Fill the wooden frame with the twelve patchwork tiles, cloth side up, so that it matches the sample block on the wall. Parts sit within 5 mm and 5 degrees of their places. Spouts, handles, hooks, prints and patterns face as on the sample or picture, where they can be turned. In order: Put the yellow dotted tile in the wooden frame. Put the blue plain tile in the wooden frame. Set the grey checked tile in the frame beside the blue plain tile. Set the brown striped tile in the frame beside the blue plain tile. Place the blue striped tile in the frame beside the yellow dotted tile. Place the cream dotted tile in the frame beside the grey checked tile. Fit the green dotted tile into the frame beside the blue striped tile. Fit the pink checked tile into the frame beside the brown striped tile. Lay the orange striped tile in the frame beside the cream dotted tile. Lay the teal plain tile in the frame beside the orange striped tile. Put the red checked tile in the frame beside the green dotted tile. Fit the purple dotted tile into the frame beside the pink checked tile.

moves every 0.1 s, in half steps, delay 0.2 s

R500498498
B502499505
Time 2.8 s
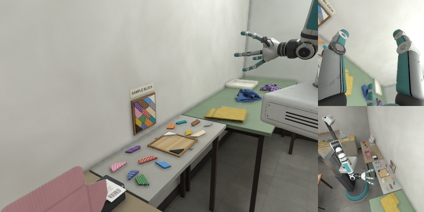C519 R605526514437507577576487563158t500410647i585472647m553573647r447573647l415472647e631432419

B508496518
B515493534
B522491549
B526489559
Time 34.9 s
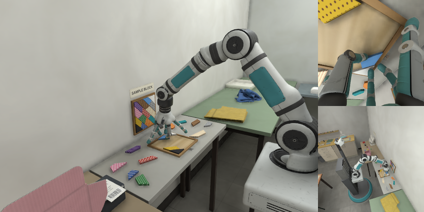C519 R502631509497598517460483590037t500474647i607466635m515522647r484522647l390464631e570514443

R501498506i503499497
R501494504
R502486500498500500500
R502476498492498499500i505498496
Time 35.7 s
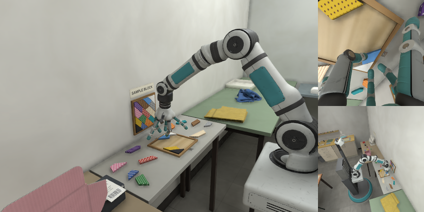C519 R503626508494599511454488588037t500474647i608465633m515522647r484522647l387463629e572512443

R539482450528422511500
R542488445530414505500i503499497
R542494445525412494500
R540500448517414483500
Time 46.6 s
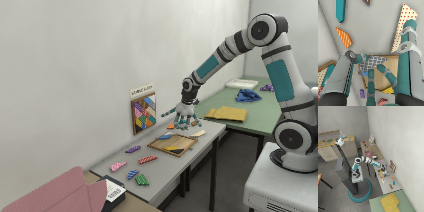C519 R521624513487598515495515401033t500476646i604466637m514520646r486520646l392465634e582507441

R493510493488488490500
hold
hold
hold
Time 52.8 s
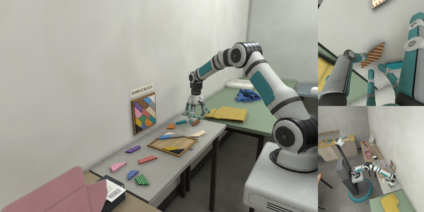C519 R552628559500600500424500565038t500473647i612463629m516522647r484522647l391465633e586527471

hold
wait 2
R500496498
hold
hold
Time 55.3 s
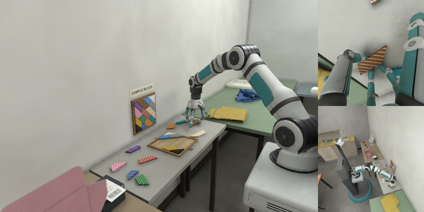C519 R551634558500600500424500565037t500474647i612463629m516522647r484522647l389464631e586529473

Rt500505498i497501503m497496498r502496498l500500499
R500494498i495502504l501500501
R500482498i495502504l501500501
R500468498502500500500t500505498i497501503
R499458496508500503500i497501503l501500500
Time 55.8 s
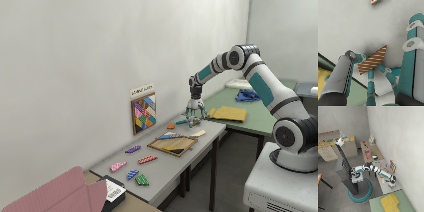C519 R551634558500600500424500565035t500475647i609465633m515521647r485521647l391465633e586528472

R490456486515504507500
R479460470528510513500i499500500
R464468449537516521500i501500499l503501503
R447472432541520530500
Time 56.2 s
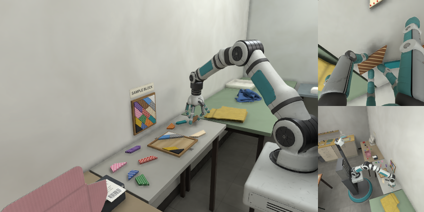C519 R549625557496600509426491566035t500475647i606466636m515521647r485521647l393465634e588518463

R437476420538524535500i498501501
R434482413529524540500l499500499
R430488412518524538500
R428496414500522533500
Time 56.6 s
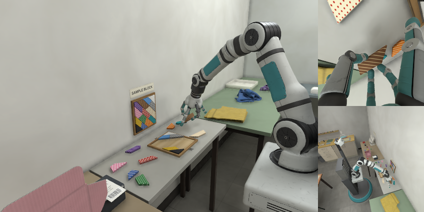C519 R537620542478589539443456569035t500475647i605466636m515521647r485521647l395466636e591505442

R426504414486522524500
R428512416470522511500
R425516418460524499500
R425522420451526487500
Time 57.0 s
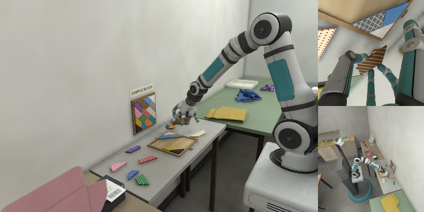C519 R520619523468585542467448579035t500475647i604467636m515521647r485521647l396466637e589503435

R430524427449524477500
R440522439454520472500
R455520453464516471500
R474514473476510477500
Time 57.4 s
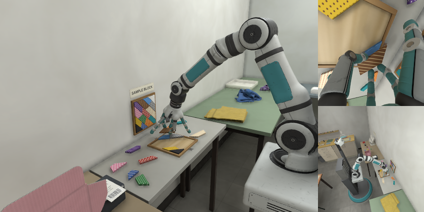C519 R505625506484598515479482596035t500475647i604467636m515521647r485521647l396466637e576509440

R490506490486504485500
R498502498493500495500
hold
hold
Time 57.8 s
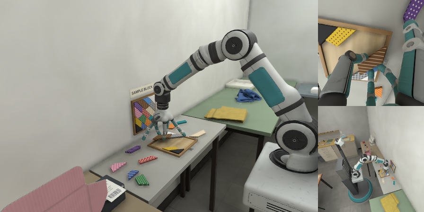C519 R500628500500600500485500599035t500475647i604467636m515521647r485521647l396466637e568515444

hold
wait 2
R504498501
hold
hold
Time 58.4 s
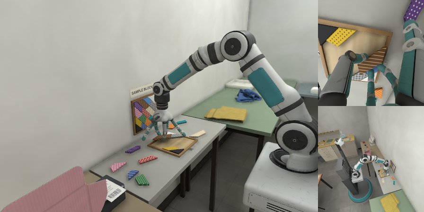C519 R500628500500600499484500599035t500475647i604467636m515521647r485521647l396466637e568515444

hold
R502500500508500501500
R502504498518500503500
R503506494526500503500
R503508494528498503500
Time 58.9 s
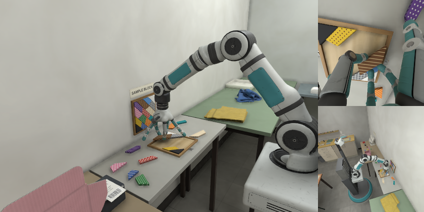C519 R500628500499600504484496599035t500475647i604467636m515521647r485521647l396466637e569514442

R501510494522498504500
R503510496513498504500
R502506498
R502504500
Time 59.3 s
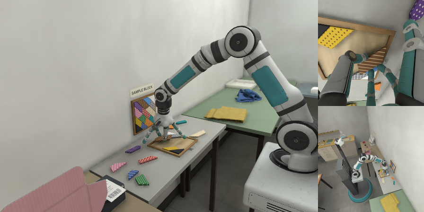C519 R500631500496598521483479596035t500475647i604467636m515521647r485521647l396466637e570511437

hold
hold
hold
Rt500503499m499498499r501498499l498499499
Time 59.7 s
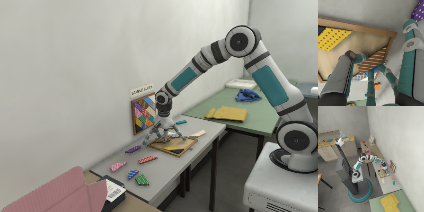C519 R500632500496597522483477596035t500475647i604467636m515521647r485521647l396466637e570511437

Rt500501500m500499500r500499500l499500500
Rt500499500m500501500r500501500
Rm501501500r499501500
Rt500499500r499501500
Rt500498500m501501500r499501500
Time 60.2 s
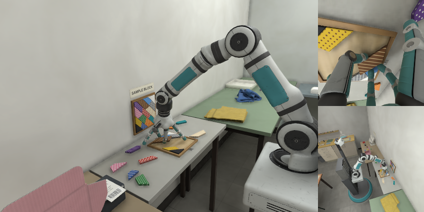C519 R500632500496597522483477596037t500474648i604467636m515522647r485522647l395466637e570511438

Rt500496500m502502500r498502500
hold
Rr499501500
Rt500497500
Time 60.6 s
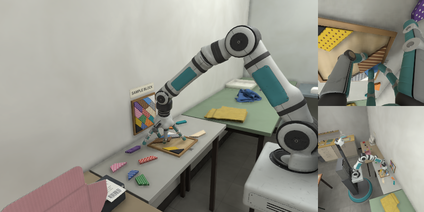C519 R500632500496597522483477596041t500472647i604467636m516523647r483523647l396466637e570511438

hold
R502500502
R501498504
R501498508
R500500510t500500501
R501500508
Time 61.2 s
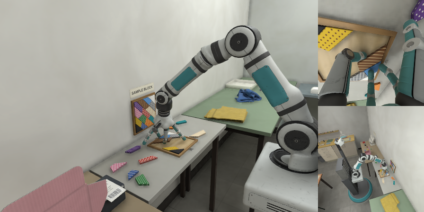C519 R500631500496597522483477596044t500469647i604467636m517524647r483524647l396466637e570511438

R501494504500500500500t500501501
R502484500498500500500
R502468498492502501500t500501500i502499499l497499498
R500456498484502501500t500501499i505498496m500499499r501499499l494498495
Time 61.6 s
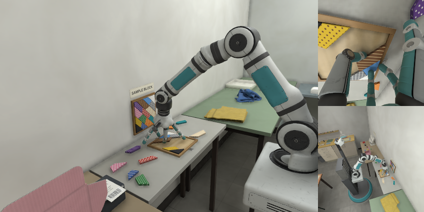C519 R500631502496598522483478596044t500469648i604467636m517524647r483524647l396466637e570511438

R496454487484506511500t500501499i507498495
R488456467492514525500t500501499i506498495l495498495
R478458443502526537500l496498496
R467462421510536548500t500501500i502499498l496499496
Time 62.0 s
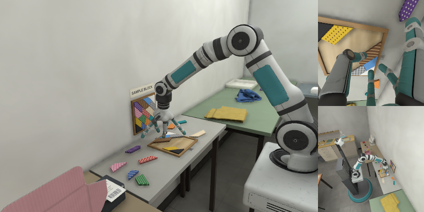C519 R499622499491599513488486598042t500471647i610464632m517523647r483523646l392465633e575508436

R462468406509542554500i503499497
R459474399498542555500
R455486401486540546500i502499498
R454498402474540532500
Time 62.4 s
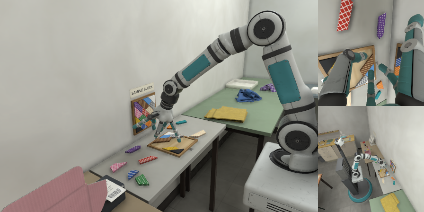C519 R490614481461589524522483596041t500472647i611464631m517523646r484523646l388464629e587500422

R452510402465538516500
R452522404458538499500
R452530406457540480500
R452536406459542466500
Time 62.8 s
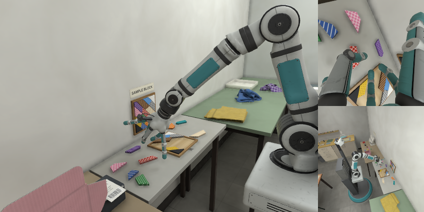C519 R479615460451585520551509585041t500472647i613463629m517523646r484523646l387464629e584500418

R455536413465542459500
R462536428474536455500
R473530448483526460500
R485520471491514472500
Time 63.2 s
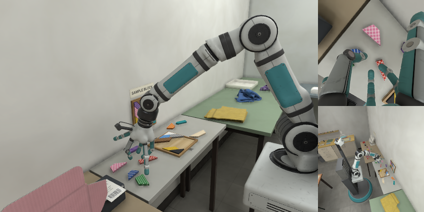C519 R469623439480598506579512561041t500472647i613463629m517523646r484523646l387464629e563510418

R496510489495506483500
R500502498
hold
R502498500500500500500
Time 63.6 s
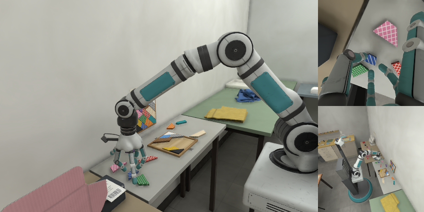C519 R466628433500600500586500552041t500472647i613463629m517523646r484523646l387464629e554517418

hold
hold
R502504500t500497499m501502500r498502500
R504510499
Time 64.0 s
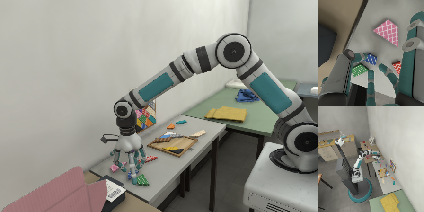C519 R466628433501600500586499552041t500472647i613463629m517523646r484523646l387464629e554517418

R504518499t500497500m501502500
R504524499
R502522500
R502516500
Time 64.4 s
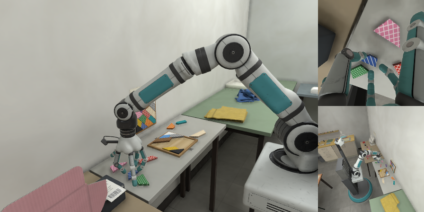C519 R466631433500600500586500552045t500469646i613463629m518525646r482525646l387464629e554517418

R502506500
hold
hold
Rt500504500m498497500r502498500
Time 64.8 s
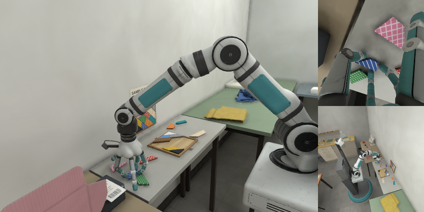C519 R466635433500600500586500552046t500469647i613463629m518525646r482525646l387464629e552519418

Rt500505500m497496500r503497500
Rt500505500r503497500
Rt500505500m497496500r503496500
Rt500505500m497496500r502496500
Rt500505500m497496500r502496500
Rt500501499m499499499r500499499
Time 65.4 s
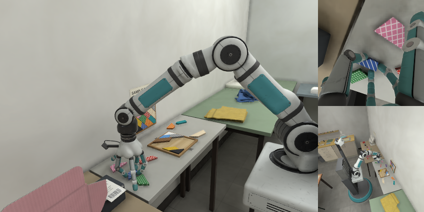C519 R466635433500600500586500552036t500475647i613463629m515521647r485521647l387464629e552519418

Rt500503498i498501502m499498498r502498498l503501503
R502492500i497501503l504501504
R502478500i496501503r502499499l505501504
R504462501499498504500i497501503r501499500l505501504
R506450503501496508500
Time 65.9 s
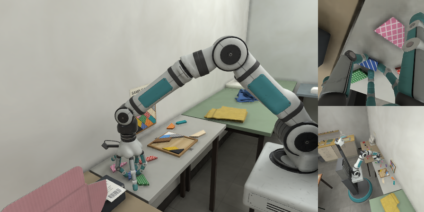C519 R466633433500600500586500552034t500476647i611464631m515520646r485520646l390464631e553518418

R516444511505486519500i496501503l503501503
R533448522511468530500i499501501m498498499r501498499
R547456533518452538500
R555464542526442537500i499501501l498500498
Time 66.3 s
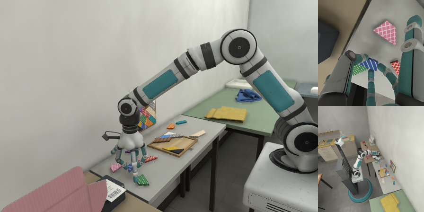C519 R468623435489599502580507559034t500476646i607465634m515520646r485521647l394465635e565509417

R561468545533438532500
R559476545536440525500
R557482543540444517500
R555486542542446514500
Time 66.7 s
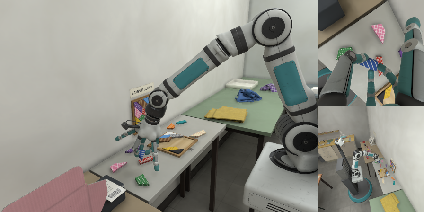C519 R480615444461591511544508589034t500476646i606466635m515520646r485521646l396466637e587499415

R557492547544444504500
R562500552548440490500
R562504552548440482500
R555510546535448476500
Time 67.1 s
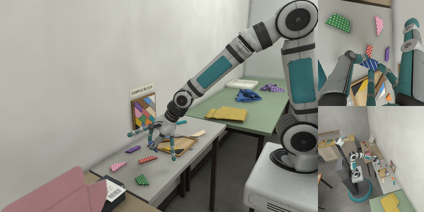C519 R492613454448583520503479598034t500476646i606466635m515520646r485521646l396467637e599497413

R548514541525456472500
R542516538522458469500
R542516538518456467500
R544520538510452465500
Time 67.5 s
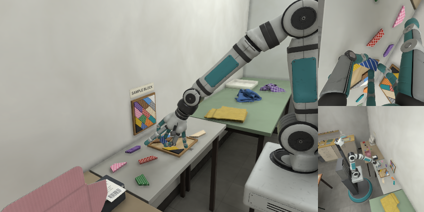C519 R502615463454586522465460585034t500476646i606466635m515520646r485521646l396467637e601496413

R544522540507450463500m497499499
R542524540505450460500
R544528540495448459500
R544532540487448457500
